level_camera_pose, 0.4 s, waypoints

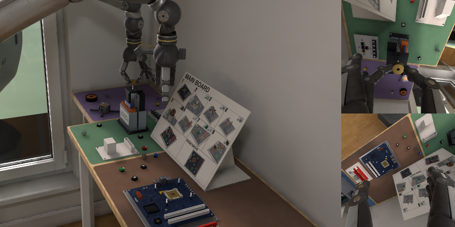R 4 484 1232, 0 100 0, -2 0 100, 126, tips 0 -75 145, 23 74 147, 0 74 147, -23 74 147. L -126 609 1647, -1 100 0, -88 -1 -48, 20, tips 0 20 145, 23 -84 143, 0 -18 146, -23 -78 145. Base. Camera 818, 2 42 91, 100 -4 0
R501621558500600500498500600126t500500500i500500500m500500500r500500500 L468652662499600500412499452020t500500500i500500500m500500500r500500500 B500500500

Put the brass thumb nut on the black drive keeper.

L468654662500600500412501452005t500490497m500515494
